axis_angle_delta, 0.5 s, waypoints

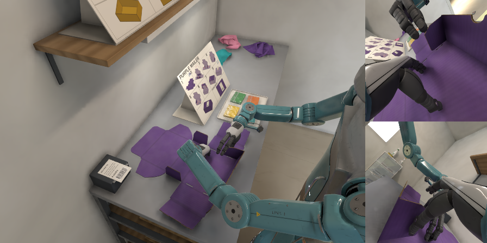R 466 -49 865, 9 66 -75, 10 74 67, 96, tips 15 -14 121, 21 104 125, 4 106 125. L 549 4 796, 3 -3 -100, -4 100 -3, 96, tips 14 9 122, 21 -105 124, 5 -102 126. Base. Camera 279 606 1667, 38 -62 -68, -86 -50 -2

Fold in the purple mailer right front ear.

right position: -3.2 4.1 -1.5; rotation: 0.00 0.04 1.00 7.5; thumb: -0.2 -0.3 -0.2; index: 0.0 0.2 -0.1; middle: 0.0 0.0 0.0
left position: -0.5 0.2 -1.9; rotation: 0.82 0.56 0.16 2.4; gripper: 9.6; thumb: 0.5 -0.1 0.1; index: 0.0 0.0 0.0; middle: -0.2 -1.3 -0.1
base: 0.0 0.0 0.0
